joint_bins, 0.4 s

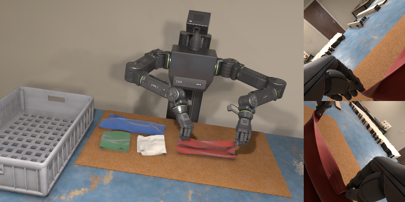R joints 91 23 -93 79 72 -49 30, 637 -1 92, 7 5 -100, 82 57 9, 0, tips 12 32 105, 17 42 105, 2 38 105, -10 39 103, -23 40 91. L joints 86 54 -88 97 57 -52 45, 631 227 100, 17 -3 -98, -97 17 -17, 0, tips 11 -47 102, 19 -39 104, 2 -38 105, -10 -38 102, -23 -40 92. Torso joints 619. Base. Camera 1856 -92 807, -91 -6 -41, -11 99 10

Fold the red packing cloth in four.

124 113 134 91 143 131 98 1 128 128 128 128 128 128 128 128 128 128 128 128 128 128 128 128 112 131 98 139 133 110 0 128 128 128 128 128 128 128 128 128 128 128 128 128 128 128 128 128 128 128
